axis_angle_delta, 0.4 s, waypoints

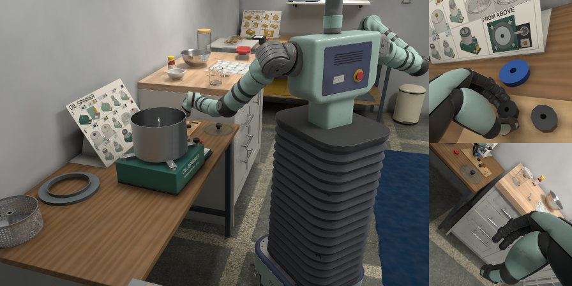R 302 -378 1076, 0 0 -100, 72 69 0, 33, tips 12 16 105, 21 62 105, 5 62 105. L 586 428 764, 30 -3 -95, -1 -100 3, 22, tips 13 -21 104, 20 -56 105, 5 -56 105. Base. Camera -991 1013 1501, 80 -42 -43, -47 -88 -1

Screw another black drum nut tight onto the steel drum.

right position: 0.0 0.0 0.0; rotation: -0.53 -0.30 0.79 1.0; thumb: 0.0 0.0 0.0; index: 0.1 0.1 0.0; middle: 0.0 0.1 0.0
left position: 0.0 0.1 4.7; rotation: 0.51 -0.02 -0.86 0.2; gripper: 0.5; thumb: 0.1 -1.5 -0.4; index: -0.1 0.7 -0.2; middle: 0.0 0.7 -0.2
base: 0.0 0.0 0.0
